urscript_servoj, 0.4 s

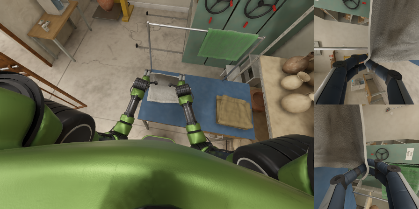R joints -22 -3 101 -12 -69 23, 609 -88 1066, 95 0 -31, 31 0 95, 0, tips 0 -8 143, 12 7 145, -12 6 145. L joints -11 -6 104 -6 -67 12, 608 156 1067, 95 0 -31, -31 0 -95, 0, tips 0 5 142, 12 -6 145, -12 -6 145. Torso joints 827. Base. Camera 88 9 1806, 35 6 -94, 16 -99 0
servoj([-0.3768, -0.0519, 1.7654, -0.2113, -1.1973, 0.4060]) # right
rq_move(255) # right
set_thumb([0.000, -0.008, 0.143]) # right
set_index([0.012, 0.007, 0.145]) # right
set_middle([-0.012, 0.006, 0.145]) # right
servoj([-0.1892, -0.1050, 1.8204, -0.1070, -1.1678, 0.2034]) # left
rq_move(255) # left
set_thumb([0.000, 0.005, 0.142]) # left
set_index([0.012, -0.006, 0.145]) # left
set_middle([-0.012, -0.006, 0.145]) # left
set_torso([0.827])
set_base([0.000, 0.000, 0.0000])

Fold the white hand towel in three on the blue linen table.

servoj([-0.3778, -0.0569, 1.7656, -0.2121, -1.1925, 0.4080]) # right
set_thumb([0.000, 0.011, 0.132]) # right
set_index([0.012, -0.009, 0.137]) # right
set_middle([-0.012, -0.010, 0.138]) # right
servoj([-0.1922, -0.1123, 1.8196, -0.1093, -1.1600, 0.2074]) # left
set_thumb([0.000, -0.012, 0.133]) # left
set_index([0.012, 0.008, 0.138]) # left
set_middle([-0.012, 0.008, 0.138]) # left
set_base([0.000, 0.000, 0.0001])
